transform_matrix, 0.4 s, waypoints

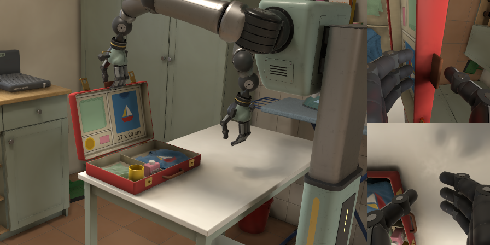R 311 -48 148, 21 1 -98, -98 -4 -21, 30, tips 0 -25 145, 23 23 147, 0 23 147, -23 23 147. L 750 183 316, 24 2 -97, 97 5 24, 42, tips 0 31 145, 23 -29 147, 0 -29 147, -23 -29 147. Base. Camera -545 1283 662, 61 -74 -28, -76 -65 6
right matrix: 0.044 -0.977 0.208 0.311 -0.999 -0.042 0.013 -0.048 -0.004 -0.209 -0.978 0.148; gripper: 0.030; thumb: 0.000 -0.025 0.145; index: 0.023 0.023 0.147; middle: 0.000 0.023 0.147; ring: -0.023 0.023 0.147
left matrix: -0.057 0.968 0.243 0.750 0.998 0.055 0.015 0.183 0.001 0.244 -0.970 0.316; gripper: 0.042; thumb: 0.000 0.031 0.145; index: 0.023 -0.029 0.147; middle: 0.000 -0.029 0.147; ring: -0.023 -0.029 0.147
base: 0.000 0.000 0.000

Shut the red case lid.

right matrix: 0.044 -0.977 0.209 0.310 -0.999 -0.043 0.013 -0.047 -0.003 -0.209 -0.978 0.149; ring: -0.023 0.024 0.147
left matrix: -0.057 0.968 0.246 0.746 0.998 0.055 0.014 0.183 0.000 0.246 -0.969 0.308; index: 0.023 -0.029 0.146
